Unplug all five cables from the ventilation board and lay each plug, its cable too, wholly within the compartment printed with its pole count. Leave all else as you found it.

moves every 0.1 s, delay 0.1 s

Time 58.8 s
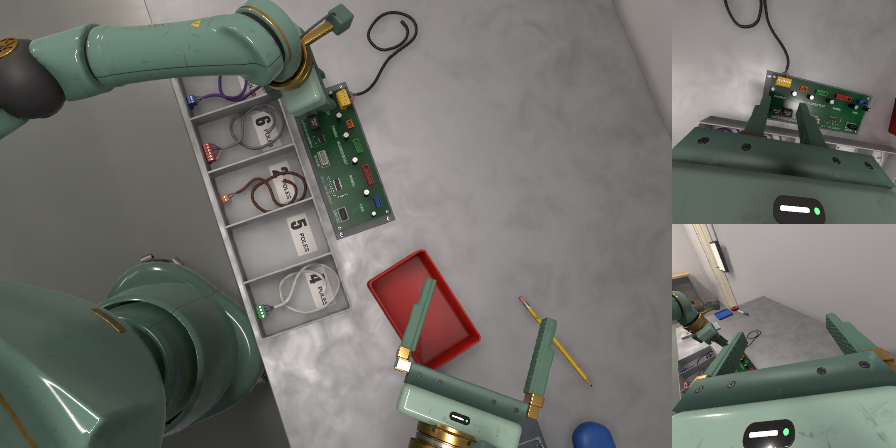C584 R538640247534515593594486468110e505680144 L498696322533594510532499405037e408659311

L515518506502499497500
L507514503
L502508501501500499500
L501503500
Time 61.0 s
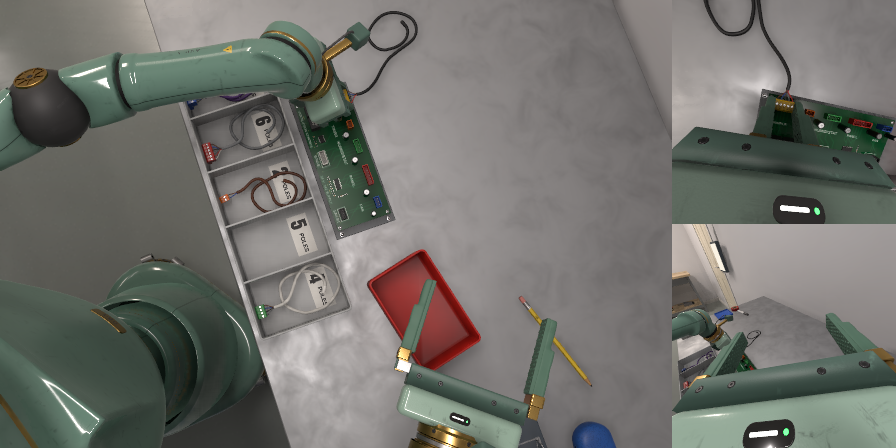C584 R538640247534515593594486468110e504680144 L504711324535593512532500405024e413662304

hold
L501496497502500500500
L502493495503500501500
L500493500498500499500
L498492505495500497500
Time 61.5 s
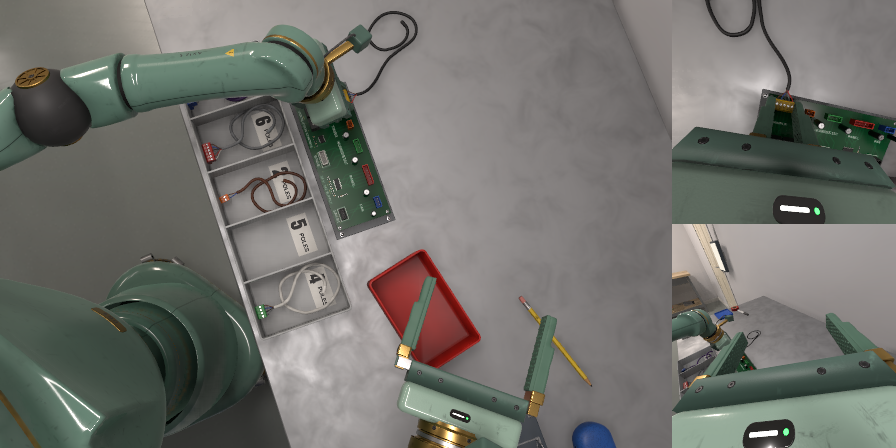C584 R538640247534515593594486468110e505680144 L504711324534593514532502405024e413662303

L500492501500500499500
L502492495506500501500
L500492500502500499500
R499499499 L498492505494500497500
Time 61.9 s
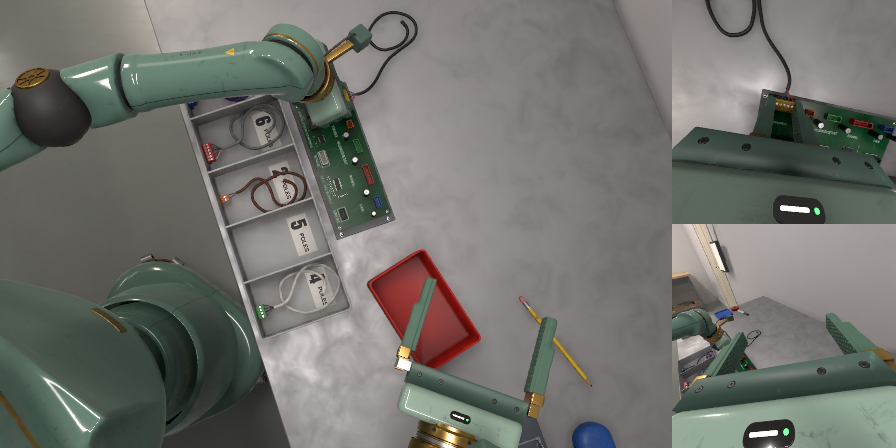C584 R538640247534515593594486468110e505680144 L504710324534593514532503405024e414662303

L500492501499500499500
L502492495508500501500
L500492499502500499500
R499499499 L498492504492500496500
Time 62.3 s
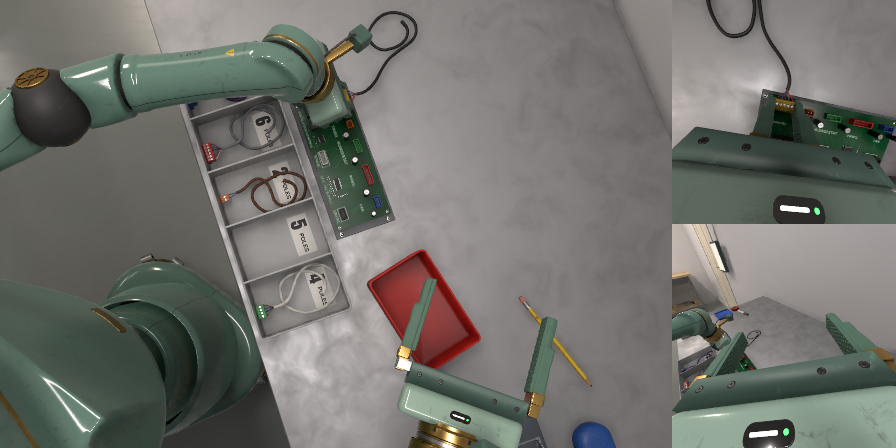C584 R538640247534515593594486468110e505680144 L504710324534593515532503405024e414662303

L499492501499500499500
L501493496509500502500
L500493499503499500500
L499496503491500496500
